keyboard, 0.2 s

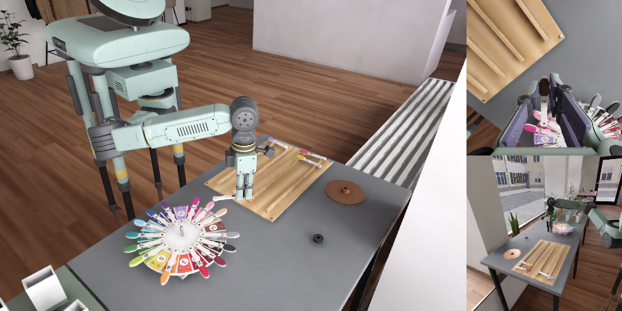R 24 598 717, 0 100 1, 19 1 -98, 17. Base. Camera 690, 0 55 83, 100 1 0

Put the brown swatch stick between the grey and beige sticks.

> a19 f3 s38 q5 x4
